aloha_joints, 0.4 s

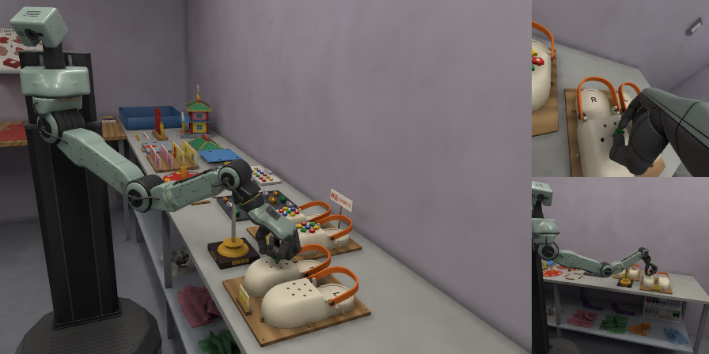R joints -38 62 56 5 -81 -7, 704 525 93, 0 0 -100, 70 71 0, 4, tips 23 39 129, 25 69 131, 8 54 78, -13 50 69. Torso joints 443. Base. Camera 1582 91 667, -86 38 -33, 39 92 4
[-0.656, 1.075, 0.979, 0.079, -1.412, -0.122, 0.03, 0.023, 0.039, 0.129, 0.025, 0.069, 0.131, 0.008, 0.054, 0.078, -0.013, 0.050, 0.069, 0.443, 0.000, 0.000, 0.000]

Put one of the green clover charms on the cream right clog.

[-0.649, 1.070, 0.982, 0.112, -1.408, -0.164, 0.00, 0.023, 0.044, 0.127, 0.024, 0.065, 0.130, 0.008, 0.054, 0.078, -0.013, 0.050, 0.069, 0.443, 0.000, 0.000, 0.000]
